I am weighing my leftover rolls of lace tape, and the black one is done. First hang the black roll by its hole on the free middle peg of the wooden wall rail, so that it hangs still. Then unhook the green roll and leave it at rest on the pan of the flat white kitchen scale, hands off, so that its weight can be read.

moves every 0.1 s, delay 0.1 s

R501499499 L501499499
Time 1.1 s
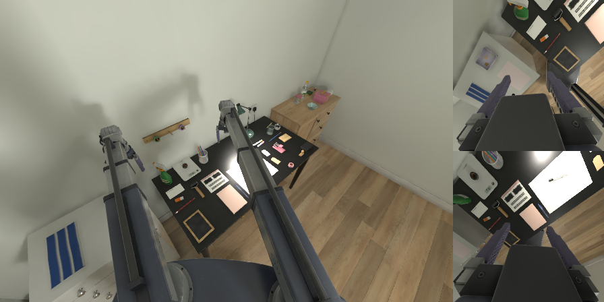C547 R499677432500600500600500491080e505614408 L380677381500600500600500491080e394614360

R501499498501499500500 L502499502
R502499496503499500500 L503499506501498500500
R503498493506497500500 L506499513502496500500
R504498489510496500500 L509498521504495500500
R504496486513494500500 L512498532505493500500
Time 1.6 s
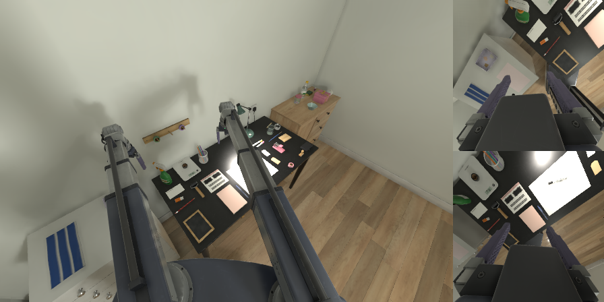C547 R500677431500600504600500494080e506614404 L381677384500600501600500494080e394614361

R505494484515493500500 L515498540507490500500
R505492483516493500500 L517497547508488500500
R505490483516493500500 L519497551508487501500
R505488483516493501500 L520496553508487501500
R505486483516493501500 L520495554509487502500
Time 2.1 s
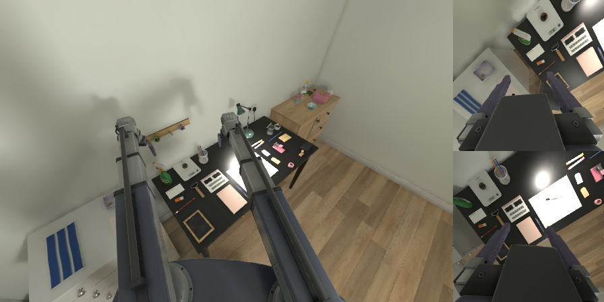C547 R502674423498595532600500507080e509614381 L390677408498599513599500514080e401614375

R505484483516493502500 L519495552509487502500
R504482482517493502500 L519494553509487502500
R505480482517493503500 L519494553508487502500
R505478481517494503500 L520493554508487503500
R505476482517495504500 L519493553508487504500
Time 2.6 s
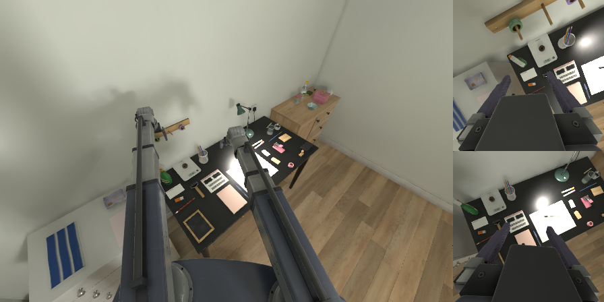C547 R504665414489581557598500519080e516614356 L399675435490596526593500537080e412614393

R505474482517496504500 L519492552508487504500
R505472481517498504500 L518492552508487504500
R505470481517499504500 L518491549507487504500
R505470482516499504500 L516492543506489504500
R505472484515500504500 L513493535505491503500
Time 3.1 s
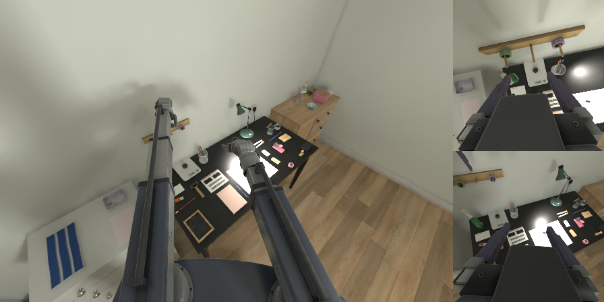C547 R506652405481560577597500524080e523614334 L408671462476591534582500557080e427614414

R504477488512500503500 L508495524504494502500
R502483491509500502500 L506496516503496502500
R501490495 L503497508
hold
hold
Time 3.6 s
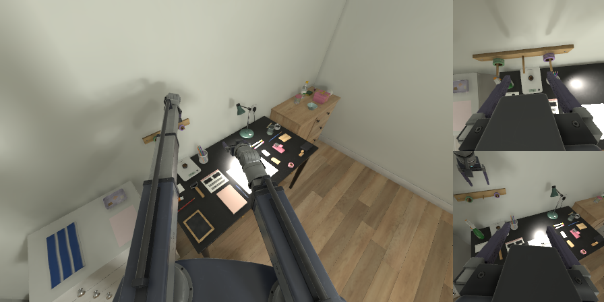C547 R507644400479547586597500524080e526614322 L411670472470588536577500564080e434614425

hold
R501499499
hold
R501501499 L501501499
R500504499e500506500 L501504499e500506500
R500508499e500509500 L501508500e500509500
R501511499e500513500 L500511500e500513500
R501514500e500516500 L500514499e500516500
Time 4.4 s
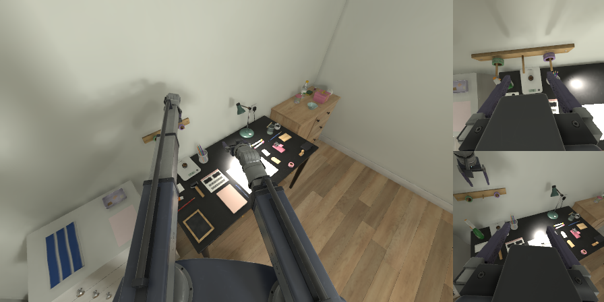C547 R507644400479547586597500524080e526614322 L411670472470588536577500564080e434614424

R501518500e500519500 L500518499e500519499
R500521499e500522500 L501521499e500522500
R500524499e500523500 L501524500e499523501
R500527499e499524501 L501527499e498524502
R501529499e500524502 L500529499e497524503
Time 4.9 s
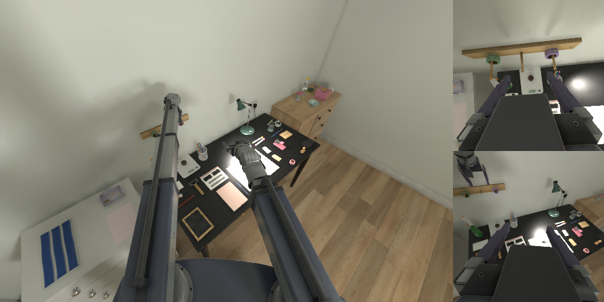C547 R507644400479547586597500524080e526614322 L411670472470588536577500564080e434614424

R501527499e500523501 L500528499e498523502
R501526500e500524501 L500527500e499524501
R500525500e500523501 L501527499e500523501
R500525499e500523500 L501526499e500523500
R500524499e500523499 L501526499e500523500
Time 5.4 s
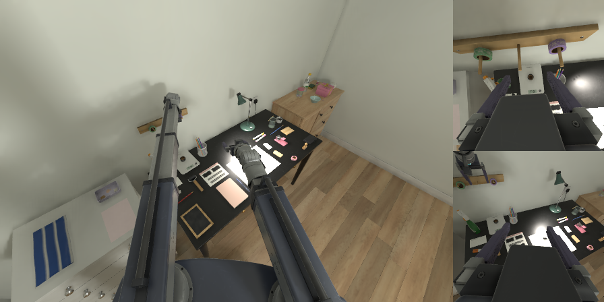C547 R507645400479549585597500524080e526614323 L411670472471589535577500564080e433614425

R501524499e500524500 L500526500e500524500
R501524499e500524500 L500526500e500524500
R501524499e500523500 L500526499e500523500
R500525499e500523500 L500526499e500523500
R500525500e500523501 L501527499e499523501
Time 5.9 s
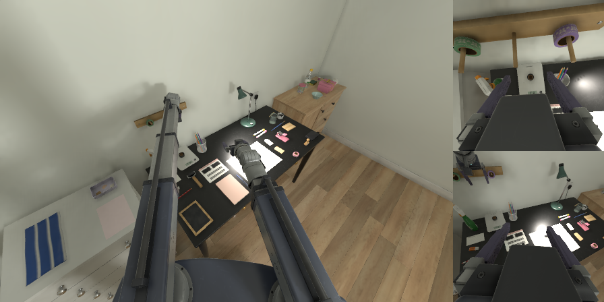C547 R507645400479548585597500524080e526616322 L411670472471589535577500564080e433616425

R500525500e500523501 L501527500e499523501
R501526499e500523501 L501527500e499523501
R501526499e500523500 L500527499e499523501
R501524499e500523500 L500526499e500523500
R500524500e500523500 L500526499e500523500
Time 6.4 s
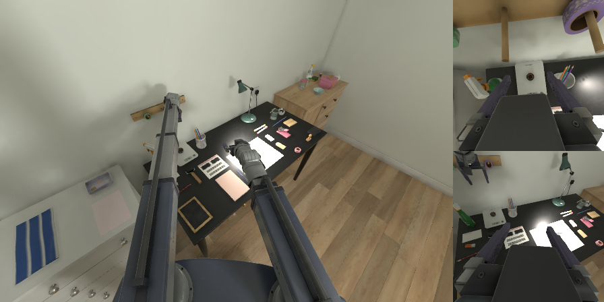C547 R507645400479549585597500524080e526614322 L411670472471589535577500564080e433614425

R500525499e500523500 L501527500e500523500
R500526499e500523500 L501527499e500523501
R501525499e500523500 L501527499e500523500
R501525500e500523500 L500527499e499523500
R501525500e500523500 L500526500e499523501
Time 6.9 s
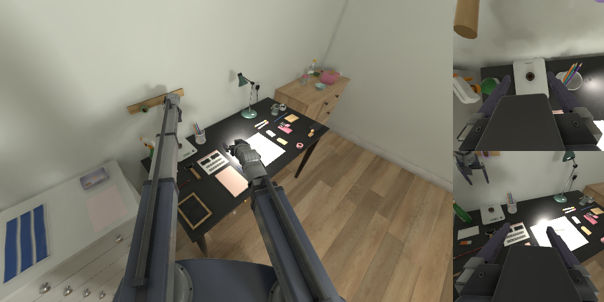C547 R507645400479549585597500524080e526616322 L411670472471589535577500564080e433616425

R500524499e500523500 L500526500e500523500
R500525499e500523500 L501527499e500523500
R500525499e500523500 L501527499e499523501
R501525500e500523501 L500527499e499523501
R501525499e500523500 L500527500e499523501
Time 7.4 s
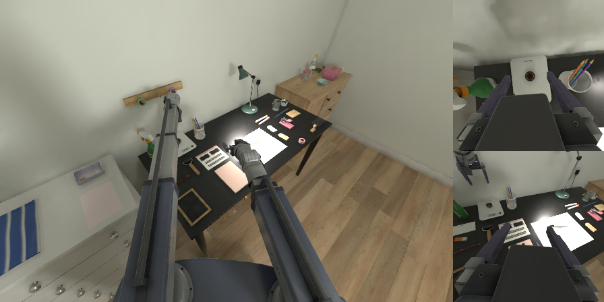C547 R507645400479549585597500524080e526614322 L411670472471589535577500564080e433614425

R501524499e500523500 L500526500e500523500
R500525499e500523500 L501526500e500523500
R500524500e500523500 L501525499e500523500
R500525500e500523501 L500526499e500523500
R501524500e500524500 L500525499e500524500
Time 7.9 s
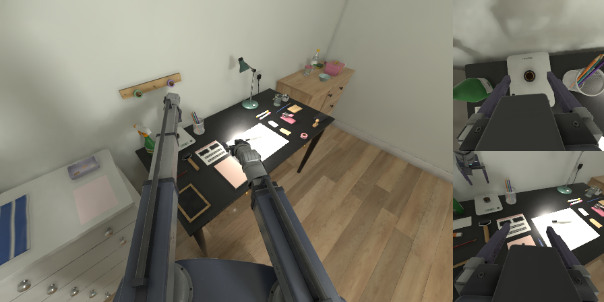C547 R507645400479549585597500524080e526614322 L411670472471589535577500564080e433614425

R501522499e500524499 L500523500e501524499
R500518499e500522498 L501519500e502522498
R500514499e500517498 L501515500e501517498
R500510499e500512499 L500510499e500512499
R501506499e500507500 L500506499e500507499
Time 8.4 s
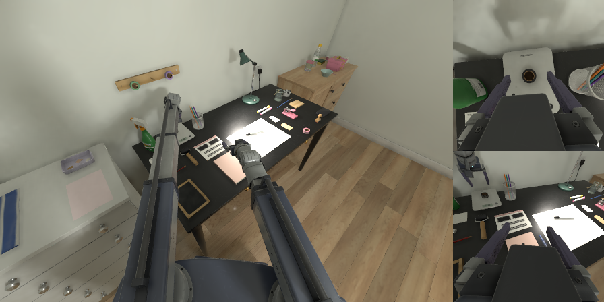C547 R507644400479547586597500524080e526614322 L411670472470588536577500564080e434614424

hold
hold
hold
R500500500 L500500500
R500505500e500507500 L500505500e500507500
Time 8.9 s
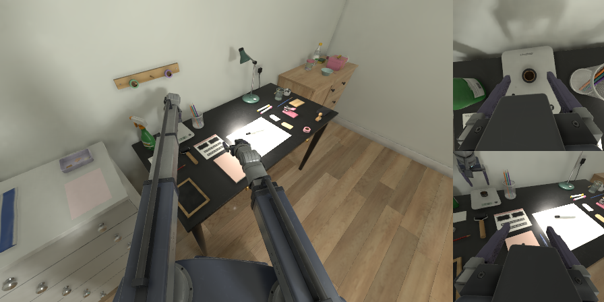C547 R507644400479547586597500524080e526614322 L411670472470588536577500564080e434614424

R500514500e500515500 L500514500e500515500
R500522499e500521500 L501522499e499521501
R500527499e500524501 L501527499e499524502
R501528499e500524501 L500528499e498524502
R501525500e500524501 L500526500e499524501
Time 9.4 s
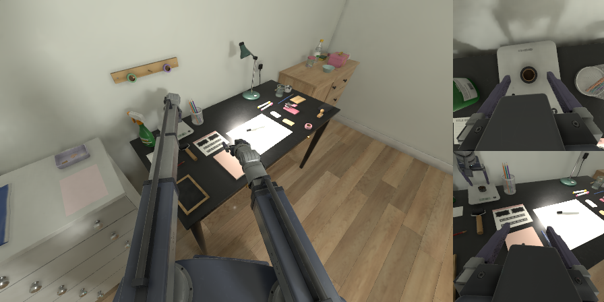C547 R507645400479548585597500524080e526613322 L411670472471589535577500564080e434613425

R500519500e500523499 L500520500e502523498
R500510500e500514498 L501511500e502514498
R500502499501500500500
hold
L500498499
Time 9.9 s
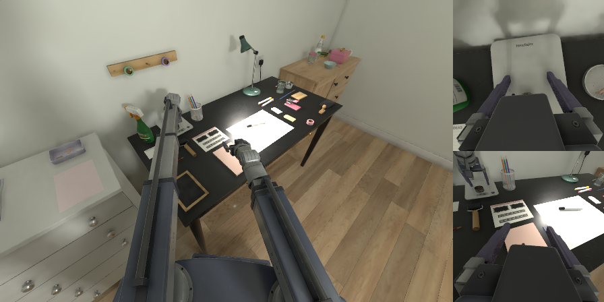C547 R507644400479547586597500524080e526614322 L411670472470588536577500564080e434614425

hold
hold
L503498496501500501500
L506496491502500501500
L511495483503500502500
L515495477503499502500
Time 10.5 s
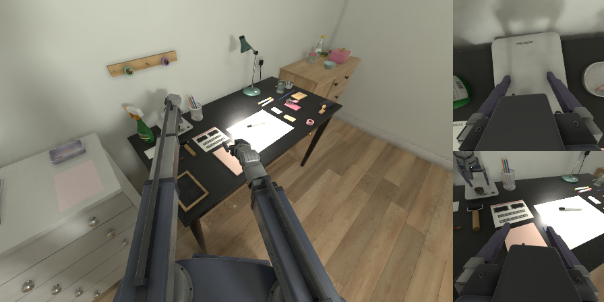C547 R507644400479547586597500524080e526614322 L412669470469588537577500564080e435614422

L517498475501499501500
L515501476499499499500
L512503482497500498500
L509503488
L505501494499500499500
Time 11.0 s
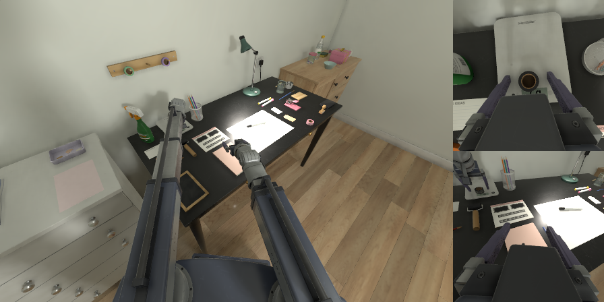C547 R507644400479547586597500524080e526614322 L420669459469588537576500564080e442614411

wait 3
L500499500500500500460
L500499499500500500460
L500499499500500500460
hold
L500499500500500500461
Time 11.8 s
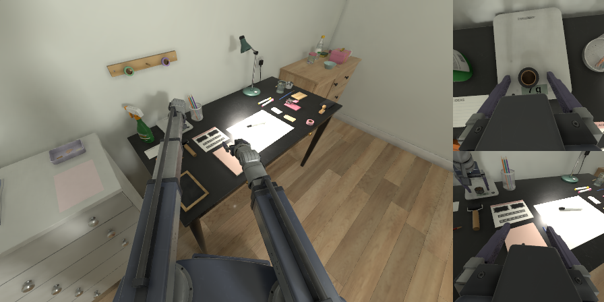C547 R507644400479547586597500524080e526614322 L421670458470588536576500565077e442614410

hold
hold
hold
hold
hold
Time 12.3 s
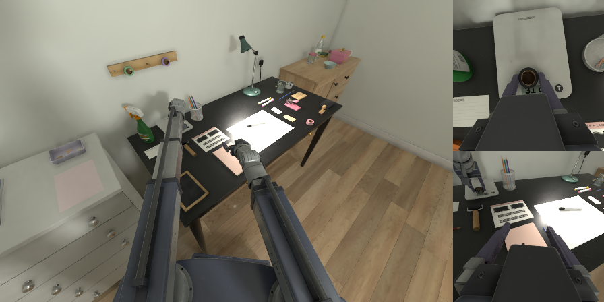C547 R507644400479547586597500524080e526614322 L420670458470588536576500565043e442614410

L501498500501500501500
L501495500503500503500
L500490500506500506500
L500485500509500508500
L499479500512500510500
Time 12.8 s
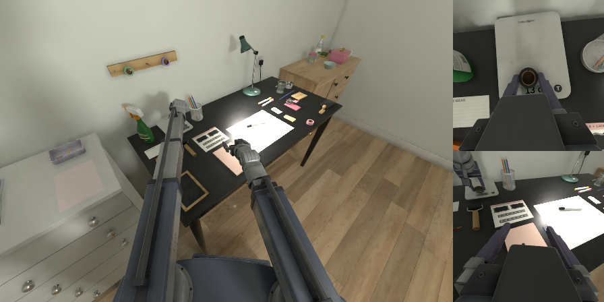C547 R507644400479547586597500524080e526614322 L421668458467586539576500565041e444614408

L497474501514500512500
L496470503515500513500
L495467504515500513500
L494464504516500514500
L494462504516500513500
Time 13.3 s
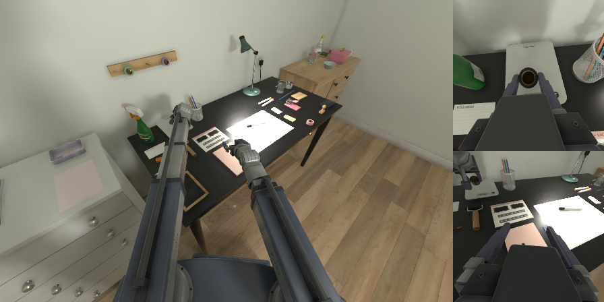C547 R507644400479547586597500524080e526614322 L419656459451566557576500565041e451614398

L495461504516500513500
L495460504516500513500
L494458504516500514500
L494457504516500514500
L494455504516500514500
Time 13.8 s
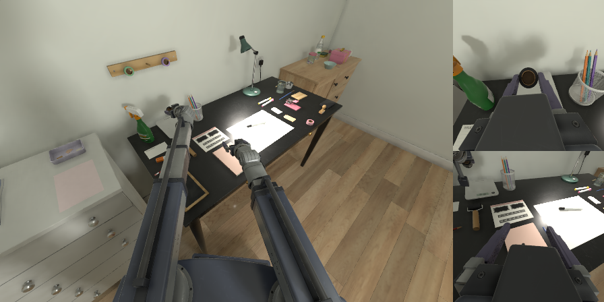C547 R507644400479547586597500524080e526614322 L416637461440536571576500565041e455614392

L494455504516500514500
L493454504516500513500
L493454503516500513500
L494454503516500513500
L496454503516500514500
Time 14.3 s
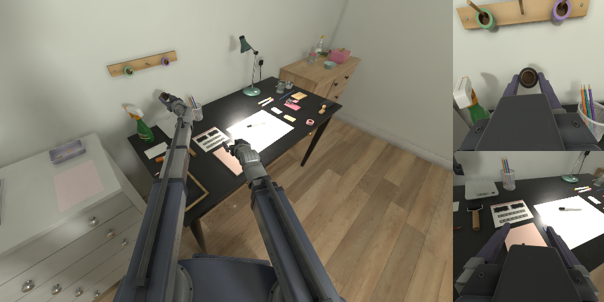C547 R507644400479547586597500524080e526614322 L413618463436505576577500564041e454614391

L497454502516500514500
L498457501515500513500
L498465501513500510500
L499474500510500507500
L499484500506499505500
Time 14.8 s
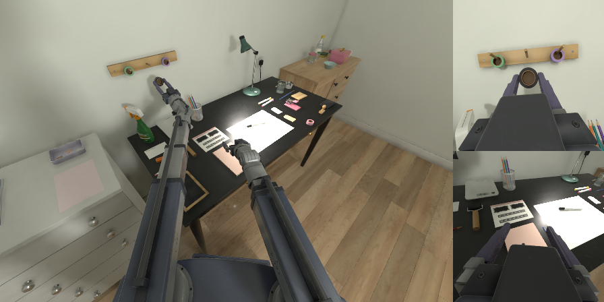C547 R507644400479547586597500524080e526614322 L412597465439472574577501564041e451614394

hold
hold
hold
L500498499
R501494500e500495500 L500494499e499495499
R501485500e500487500 L500486499e499487499
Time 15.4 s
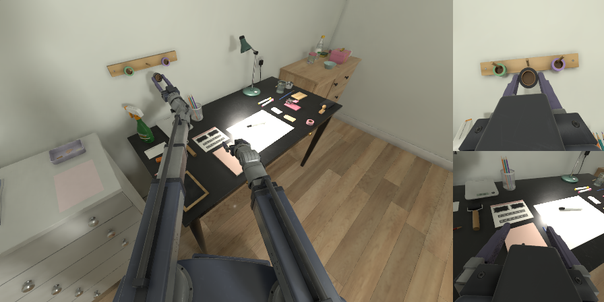C547 R507644400479547586597500524080e526614322 L411591465440463571576500565041e451614395

R500477499e500480499 L500477500e499480500
R500474499e500476499 L500473500e499476500
R500475500e500476500 L500475500e500476500
R501481500e500482501 L500481499e500482499
hold
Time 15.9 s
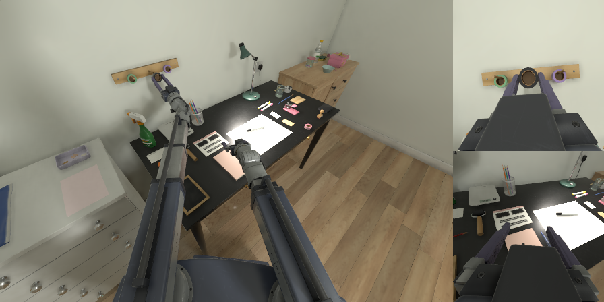C547 R507644400479547586597500524080e526615322 L411591465440463571576500565041e450615396

hold
hold
hold
L500499500
L498499502
L495500506500501499500
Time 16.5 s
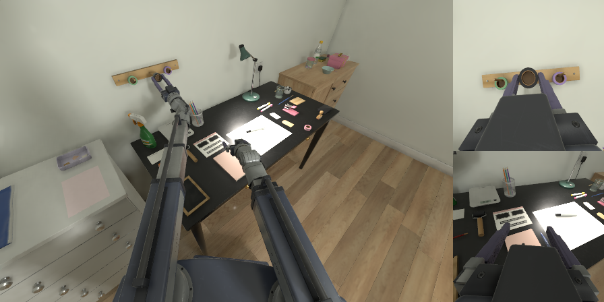C547 R507644400479547586597500524080e526614322 L411591465440463571576500565041e450614395

L491501511499501499500
L488502514
L487503516499500499500
L486503516499500498500
L486503516498500499500
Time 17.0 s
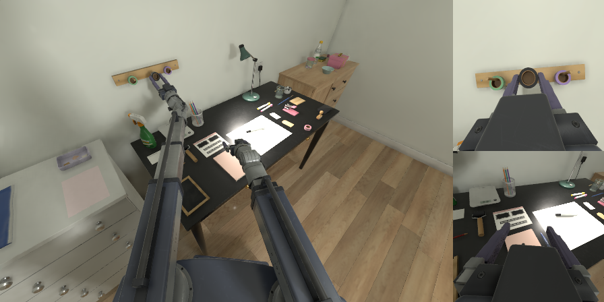C547 R507644400479547586597500524080e526614322 L406593471440465572577500564041e446614401

L486503516498500499500
L486503517
L487502516499500499500
L489502513499500499500
L493501508499500499500
